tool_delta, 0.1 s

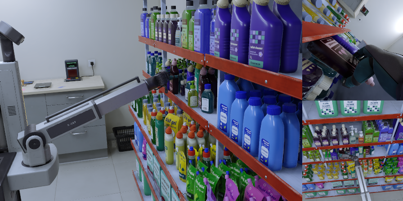R 137 377 1942, 80 1 60, -60 0 80, 75, tips 20 4 122, 21 95 121, 4 94 123, -12 94 120, -28 103 98. Base. Camera 832, -1 27 96, 100 4 0

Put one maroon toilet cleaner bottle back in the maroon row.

R499500500500500500485t495534494i499479502m500484499r500496500l500500500 B500500500
